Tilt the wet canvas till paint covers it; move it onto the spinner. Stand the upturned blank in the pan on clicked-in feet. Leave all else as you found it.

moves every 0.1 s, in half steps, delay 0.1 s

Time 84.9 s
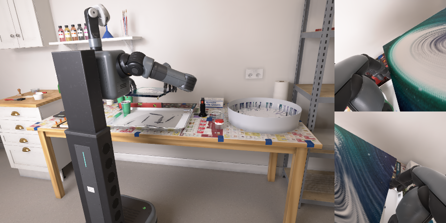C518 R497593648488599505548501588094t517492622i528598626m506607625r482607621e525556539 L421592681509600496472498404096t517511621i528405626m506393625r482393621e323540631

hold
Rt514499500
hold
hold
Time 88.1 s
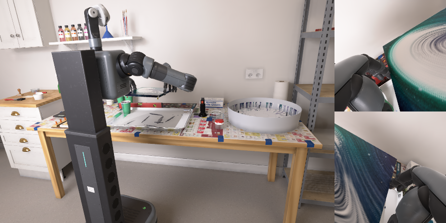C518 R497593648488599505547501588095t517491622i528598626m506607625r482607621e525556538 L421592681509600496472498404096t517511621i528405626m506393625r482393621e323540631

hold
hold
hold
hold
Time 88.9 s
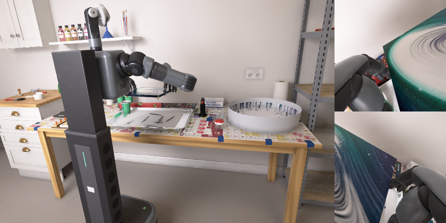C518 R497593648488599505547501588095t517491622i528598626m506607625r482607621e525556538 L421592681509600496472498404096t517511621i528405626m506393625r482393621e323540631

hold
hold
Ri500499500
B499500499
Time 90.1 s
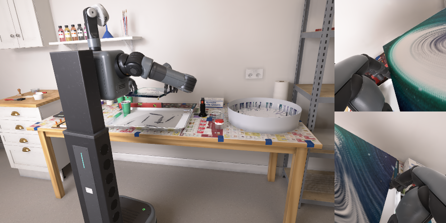C518 R499593643488599506549501587094t517491622i528598626m506607625r482607621e524556533 L424592678509600495470498405096t517511621i528405626m506393625r482393621e324540630

B492500491
B492500490
Ri500499500 B491500489
B491500488
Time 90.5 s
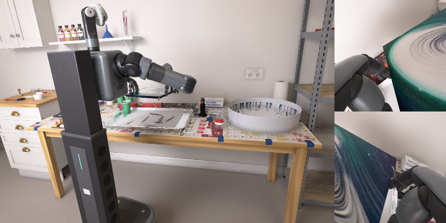C518 R501593637488599506552501586095t517491622i528598626m506607625r482607621e523556527 L427592674509600495467498406096t517511621i528405626m506393625r482393621e326540629

Ri500500499 B490500488
Ri500499500 B490500487
Ri500499500 B490500487
Ri500498501 B490500487
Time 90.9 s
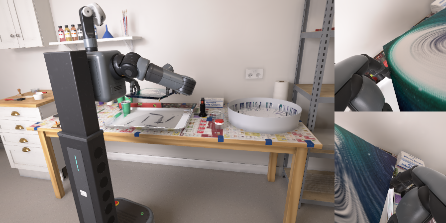C518 R503593629488599506555501584095t517491622i528598625m506607625r482607621e521556518 L430592669508600495463498407096t517511621i528405626m506393625r482393621e328540628

B489500487
Ri500497501 B489500486
B489500486
B489500487
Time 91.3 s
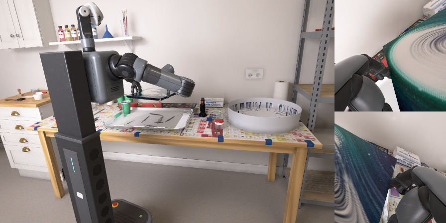C518 R505593621489599507558501581095t517491622i528598625m506607625r482607621e519556509 L434592664508600494460498409096t517511621i528405626m506393625r482393621e330540626

Rt514499500 B489500487
B490500487
B490500487
B490500488
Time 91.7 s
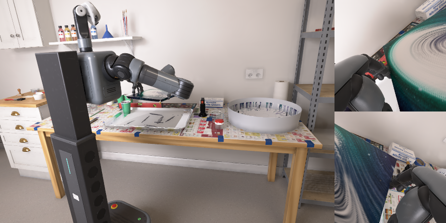C518 R507593613489599507561501579095t517491622i528598626m506607625r482607621e516556500 L437592658508600494456498410096t516511621i528405626m506393625r482393621e332540625

B490500488
B491500488
B491500489
Ri500499500 B492500490
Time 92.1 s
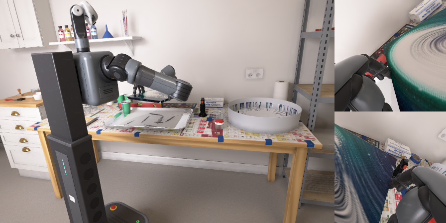C518 R508593605489599508564501577095t518491622i528598626m506607625r482607621e513556492 L441592652508600494453498412096t516511621i528405626m506393625r482393621e334540623

B493500491
B493500491
B494500492
B495500493
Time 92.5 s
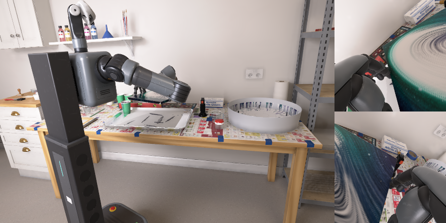C518 R509593598489599508566501575095t518491622i528598625m506607625r482607621e511556486 L443592648508600494450498413096t517511621i528405626m506393625r482393621e336540622

Ri500498500 B495500495
B496500496
Ri500497501 B497500496
B498500497
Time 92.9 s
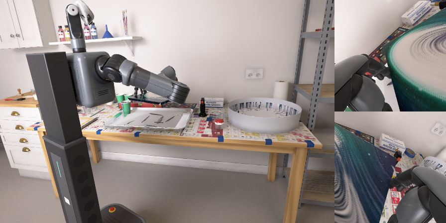C518 R510593595490599508568501574095t518491622i528598625m506607625r482607621e509556482 L444592646508600494449498414096t517511621i528405626m506393625r482393621e336540622

Ri500496501 B498500498
hold
B493500491
B480501475
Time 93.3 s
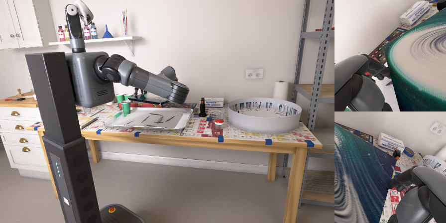C518 R510593593490599508568501573095t518491622i528598626m506607625r482607621e509556480 L445592645507600494448498415096t516511621i528405626m506393625r482393621e337540621

R474492507505498504500 B466501457
R473488498 L515486466 B459502448
B462502451
B472501464
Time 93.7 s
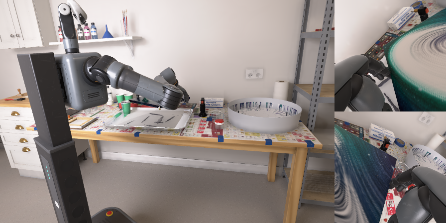C518 R511593570490599509576502565095t517491622i528598625m506607625r482607621e497556458 L452593629506599492439498421096t516511621i528405626m506393625r482393621e342540616

L517500488 B488501487
R484504536 L518506497 B498500501
Ri500496501
R481498520503496503500 B499500500
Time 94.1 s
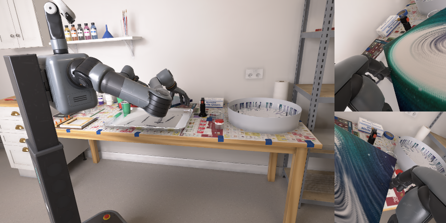C518 R510592555491599511580501560095t517491622i528597626m506607625r482607621e489556445 L455592617506600493434499425096t516511621i528405626m506393625r482393621e345540613

B498500497
Rt513500499 L510486469 B496500494
B496500493
B495500493
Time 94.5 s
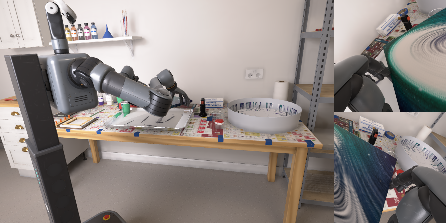C518 R510592554491599510580501560095t518491622i528597626m506607625r482607621e489556444 L454592616506600492434498425096t517511621i528405626m506393625r482393621e344540613

Rt513500500i500497500 B495500493
B494500492
Rt513500500 B494500492
B493500491
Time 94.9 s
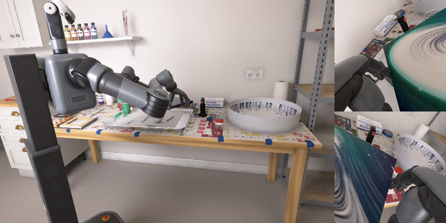C518 R510593551491599510581501558095t517491622i528597625m506607625r482607621e486556440 L456592614506599492432498426096t517511621i528405626m506393625r482393621e345540612

Ri500497501 B493500491
Ri500496501 B492500490
B492500490
R477494515 B491500489
